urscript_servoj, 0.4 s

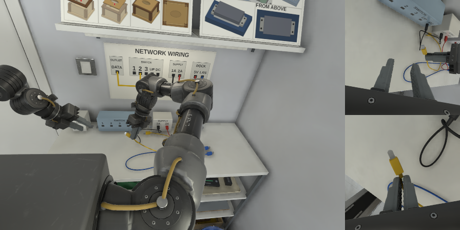R joints 97 27 -106 82 -69 25 -75, 560 -171 89, -17 29 -94, 66 -68 -33, 5. L joints 115 23 -118 121 -34 -15 11, 520 29 184, 37 -51 -78, 1 -83 55, 31. Torso joints 685. Base. Camera -46 -238 654, 81 -15 -57, -11 -99 11
servoj([1.6881, 0.4658, -1.8429, 1.4351, -1.2032, 0.4429, -1.3139]) # right
rq_move(242) # right
servoj([2.0055, 0.4067, -2.0552, 2.1192, -0.5963, -0.2674, 0.1898]) # left
rq_move(184) # left
set_torso([0.685])
set_base([0.000, 0.000, 0.0000])

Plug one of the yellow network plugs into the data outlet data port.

servoj([1.4841, 0.6582, -1.5387, 1.7666, -0.9961, 0.2672, -0.6469]) # right
rq_move(255) # right
servoj([1.9828, 0.2490, -2.0449, 2.0482, -0.6080, -0.3417, 0.2775]) # left
set_base([0.000, 0.000, 0.0002])
